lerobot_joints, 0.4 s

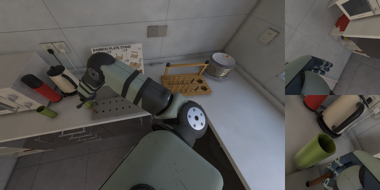R joints 113 -11 18 81 26 4 16, 610 -76 895, 0 0 -100, 99 -16 0, 4, tips 12 31 104, 20 49 106, 5 47 104, -8 34 51. L joints 157 -8 -58 121 -31 -10 6, 411 457 1154, 0 0 -100, -82 -58 0, 81, tips 13 10 103, 18 -89 104, 3 -89 105, -11 -90 102. Torso joints 781. Base. Head -48 56. Camera 102 -51 1501, 37 -41 -83, -74 -67 0
{"right_j1.pos": 113.2, "right_j2.pos": -11.5, "right_j3.pos": 18.4, "right_j4.pos": 81.0, "right_j5.pos": 26.0, "right_j6.pos": 4.0, "right_j7.pos": 16.3, "right_grip.pos": 5, "right_thumb_x.pos": 12.0, "right_thumb_y.pos": 31.3, "right_thumb_z.pos": 103.9, "right_index_x.pos": 20.2, "right_index_y.pos": 49.1, "right_index_z.pos": 105.5, "right_middle_x.pos": 5.1, "right_middle_y.pos": 46.8, "right_middle_z.pos": 104.0, "right_ring_x.pos": -8.1, "right_ring_y.pos": 33.9, "right_ring_z.pos": 50.7, "left_j1.pos": 157.2, "left_j2.pos": -8.1, "left_j3.pos": -57.9, "left_j4.pos": 120.7, "left_j5.pos": -30.9, "left_j6.pos": -10.2, "left_j7.pos": 5.9, "left_grip.pos": 100, "left_thumb_x.pos": 12.7, "left_thumb_y.pos": 10.3, "left_thumb_z.pos": 103.3, "left_index_x.pos": 17.7, "left_index_y.pos": -89.0, "left_index_z.pos": 104.3, "left_middle_x.pos": 3.3, "left_middle_y.pos": -89.5, "left_middle_z.pos": 105.3, "left_ring_x.pos": -10.6, "left_ring_y.pos": -90.1, "left_ring_z.pos": 102.1, "t1.pos": 780.9, "forward.pos": 0.0, "left.pos": 0.0, "turn_left.pos": 0.0, "pan.pos": -48.0, "tilt.pos": 56.5}

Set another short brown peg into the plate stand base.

{"right_j1.pos": 115.1, "right_j2.pos": -11.2, "right_j3.pos": 18.8, "right_j4.pos": 82.0, "right_j5.pos": 26.2, "right_j6.pos": 3.0, "right_j7.pos": 16.2, "right_grip.pos": 0, "right_thumb_x.pos": 13.0, "right_thumb_y.pos": 36.3, "right_thumb_z.pos": 101.9, "right_index_x.pos": 19.2, "right_index_y.pos": 44.1, "right_index_z.pos": 103.5, "right_middle_x.pos": 5.0, "right_middle_y.pos": 45.5, "right_middle_z.pos": 103.5, "right_ring_x.pos": -8.1, "right_ring_y.pos": 34.9, "right_ring_z.pos": 47.5, "left_j1.pos": 157.2, "left_j2.pos": -8.1, "left_j3.pos": -57.9, "left_j4.pos": 120.7, "left_j5.pos": -30.9, "left_j6.pos": -10.2, "left_j7.pos": 5.9, "left_grip.pos": 100, "left_thumb_x.pos": 12.6, "left_thumb_y.pos": 10.3, "left_thumb_z.pos": 103.3, "left_index_x.pos": 17.8, "left_index_y.pos": -89.0, "left_index_z.pos": 104.3, "left_middle_x.pos": 3.3, "left_middle_y.pos": -89.5, "left_middle_z.pos": 105.3, "left_ring_x.pos": -10.6, "left_ring_y.pos": -90.1, "left_ring_z.pos": 102.1, "t1.pos": 780.9, "forward.pos": 0.0, "left.pos": 0.1, "turn_left.pos": 0.0, "pan.pos": -47.8, "tilt.pos": 56.5}
